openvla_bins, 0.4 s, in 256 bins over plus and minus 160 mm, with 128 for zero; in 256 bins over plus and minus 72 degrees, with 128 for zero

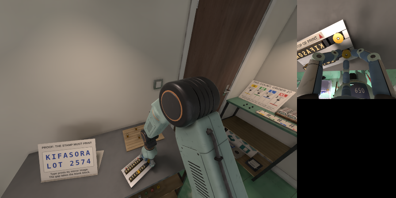R 6 399 648, 0 86 52, 98 10 -17, 28, tips 0 -22 146, 19 11 146, -20 10 146. Base. Camera 726, 0 -85 -52

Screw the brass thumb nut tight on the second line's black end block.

128 128 128 128 55 84 52 128 128 128 128 128 129 128 128 128 128 128 128
